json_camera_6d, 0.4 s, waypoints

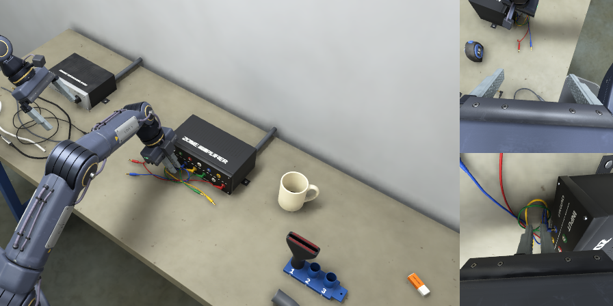R -169 42 1525, 38 65 66, 51 -74 45, 11. L -473 -116 1390, 55 68 49, -32 71 -62, 110. Camera 1233, 3 -65 -76
{"right": {"position": [-0.169, 0.042, 1.525], "rotation": [-0.776, -0.165, 0.608, 0.507, -0.738, 0.446], "gripper": 0.011}, "left": {"position": [-0.473, -0.116, 1.390], "rotation": [0.768, -0.188, -0.612, -0.323, 0.712, -0.624], "gripper": 0.110}}

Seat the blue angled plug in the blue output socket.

{"right": {"position": [-0.161, 0.045, 1.530], "rotation": [-0.776, -0.167, 0.609, 0.509, -0.736, 0.447], "gripper": 0.000}, "left": {"position": [-0.473, -0.116, 1.390], "rotation": [0.769, -0.187, -0.612, -0.323, 0.712, -0.624], "gripper": 0.110}}
